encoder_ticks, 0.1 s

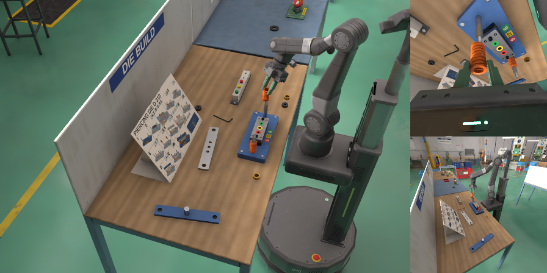R joints 28 3 111 29 65 -94, 329 -100 207, 27 35 -90, -80 60 -1, 31. Torso joints 475. Base. Camera 82 1444 1493, 24 -65 -72, -95 -32 -2
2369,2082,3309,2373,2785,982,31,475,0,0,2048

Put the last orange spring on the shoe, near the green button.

2374,2091,3301,2363,2818,914,0,475,0,0,2048
